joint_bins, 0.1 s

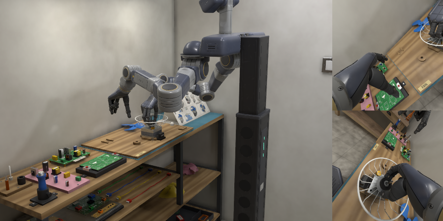R joints 20 47 -66 88 63 -75 -33, 436 47 929, 0 -1 -100, 9 100 -1, 41, tips 15 19 124, 24 75 126, 6 75 126, -10 41 60, -22 41 55. L joints 95 77 -84 118 76 -64 9, 410 334 1040, 0 -1 -100, -98 22 0, 96, tips 15 12 123, 24 -106 124, 6 -106 125, -10 -40 66, -21 -39 59. Torso joints 636. Base. Camera -680 1646 1476, 52 -82 -24, -84 -53 -2

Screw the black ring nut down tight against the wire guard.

130 125 127 132 122 130 136 59 128 129 128 128 131 128 128 127 128 128 128 128 128 128 128 128 128 128 128 128 128 128 255 128 128 128 128 128 128 128 128 128 128 128 128 128 128 128 128 128 128 128
